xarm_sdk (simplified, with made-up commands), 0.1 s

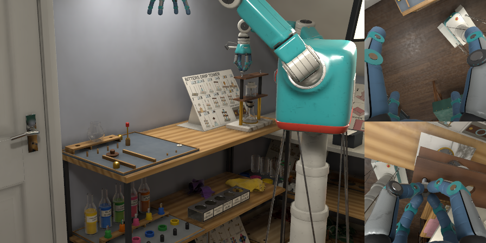R 416 -523 1174, 1 -1 -100, -76 -64 0, 12, tips 0 -11 121, 13 0 122, 0 14 122, -14 0 122. L 503 239 1466, 0 0 -100, 0 -100 0, 126, tips 0 73 123, 73 0 123, 0 -73 123, -73 0 123. Base. Camera -157 1844 1493, 34 -91 -24, -93 -36 0
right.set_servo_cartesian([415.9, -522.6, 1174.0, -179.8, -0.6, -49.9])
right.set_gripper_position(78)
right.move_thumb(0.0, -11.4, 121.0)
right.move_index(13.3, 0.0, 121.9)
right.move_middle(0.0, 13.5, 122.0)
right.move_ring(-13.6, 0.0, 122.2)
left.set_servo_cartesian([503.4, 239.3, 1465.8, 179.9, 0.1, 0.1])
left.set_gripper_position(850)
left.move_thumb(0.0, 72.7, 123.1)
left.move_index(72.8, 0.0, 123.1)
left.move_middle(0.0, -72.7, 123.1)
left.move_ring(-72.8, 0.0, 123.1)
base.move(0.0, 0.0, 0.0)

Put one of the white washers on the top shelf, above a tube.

right.set_servo_cartesian([417.6, -522.3, 1169.6, -180.1, 0.0, -49.9])
right.set_gripper_position(0)
right.move_thumb(0.0, -6.4, 118.1)
right.move_index(2.3, 0.0, 115.9)
right.move_middle(0.0, 2.6, 116.0)
right.move_ring(-1.6, 0.0, 116.2)
left.set_servo_cartesian([503.3, 239.8, 1466.0, 179.9, 0.1, 0.2])
left.move_middle(0.0, -72.8, 123.1)
